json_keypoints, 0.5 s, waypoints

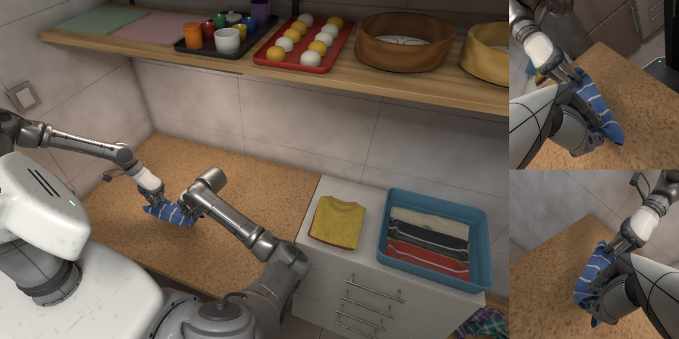R 513 163 911, 0 -3 -100, 0 100 -3, 1, tips 18 44 133, 25 61 135, 7 62 134, -11 46 60. L 512 341 910, 1 10 -99, -1 99 10, 1, tips 17 -41 133, 26 -59 135, 7 -58 134, -11 -47 61. Base. Camera -10 -368 1806, 64 33 -69, 41 -91 -5
{"right": {"points": [512.3, 166.9, 1031.0, 512.8, 152.4, 911.4, 512.8, 173.8, 910.7], "thumb": [17.6, 44.3, 132.6], "index": [25.2, 61.4, 134.8], "middle": [7.2, 62.4, 134.4], "ring": [-11.2, 46.3, 60.4]}, "left": {"points": [511.0, 328.7, 1029.8, 511.5, 351.2, 911.5, 511.6, 330.3, 909.4], "thumb": [17.1, -41.1, 133.2], "index": [26.0, -58.8, 135.3], "middle": [6.7, -57.8, 134.2], "ring": [-10.7, -46.9, 60.7]}, "base": [0.0, 0.0, 0.000]}

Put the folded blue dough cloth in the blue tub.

{"right": {"points": [541.2, 103.9, 1041.0, 541.6, 89.3, 921.5, 541.5, 109.3, 920.7], "thumb": [18.6, 55.7, 128.6], "index": [23.8, 54.4, 132.3], "middle": [6.6, 55.6, 131.3], "ring": [-11.1, 45.9, 60.5]}, "left": {"points": [530.4, 260.5, 1039.8, 531.1, 282.9, 921.5, 531.2, 262.7, 919.4], "thumb": [18.1, -53.8, 128.7], "index": [24.0, -50.1, 132.3], "middle": [6.0, -52.0, 131.2], "ring": [-10.7, -46.5, 61.0]}, "base": [0.0, 0.1, 0.000]}
